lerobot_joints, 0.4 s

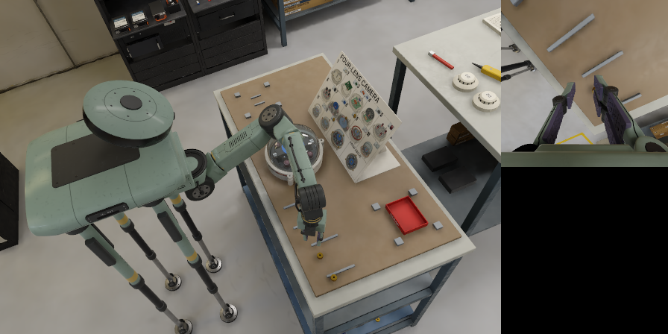R joints -8 113 78 103 -115 -96 23, 530 -346 89, 0 1 -100, 85 -53 -1, 32. Torso joints 598. Base. Camera 304 -905 1312, 9 60 -80, 94 -32 -14
{"j1.pos": -7.7, "j2.pos": 112.8, "j3.pos": 77.8, "j4.pos": 103.1, "j5.pos": -115.3, "j6.pos": -96.1, "j7.pos": 22.6, "grip.pos": 26, "t1.pos": 598.2, "forward.pos": 0.0, "left.pos": 0.0, "turn_left.pos": 0.0}

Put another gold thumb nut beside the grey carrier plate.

{"j1.pos": 0.0, "j2.pos": 111.5, "j3.pos": 82.7, "j4.pos": 97.4, "j5.pos": -112.3, "j6.pos": -93.8, "j7.pos": 19.9, "grip.pos": 26, "t1.pos": 596.9, "forward.pos": 0.0, "left.pos": 0.1, "turn_left.pos": 0.0}
